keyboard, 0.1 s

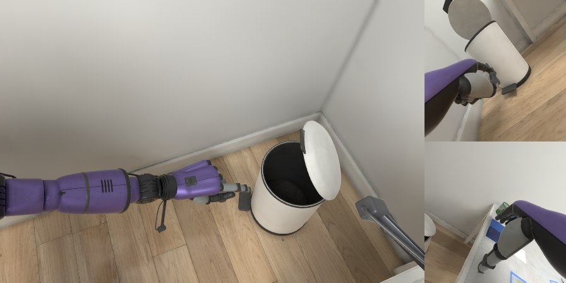R 376 500 73, 19 98 7, 92 -20 35, 168, tips 26 -19 216, 37 182 218, 7 183 219, -22 184 213, -49 181 180. L 49 1233 488, 42 89 18, -86 46 -22, 0, tips 57 -136 165, 50 -191 213, 9 -70 112, -17 -66 103, -38 -66 95. Camera 1348, 1 86 51, 100 -1 0

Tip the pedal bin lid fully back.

L> d4 r19 w2 i1 e1 l3
